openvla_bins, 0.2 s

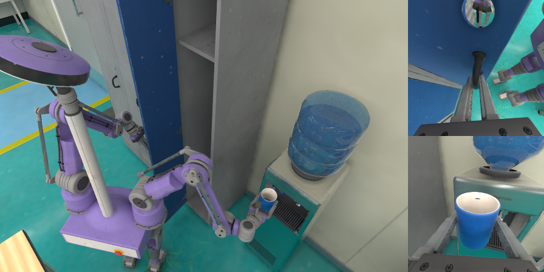R 309 303 1319, 55 -39 74, 82 42 -39, 72. L -310 84 1572, 51 75 42, -44 65 -63, 12. Camera 2094, 1 -69 -73

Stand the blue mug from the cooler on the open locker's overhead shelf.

112 103 112 129 115 115 198 128 128 128 128 128 128 0
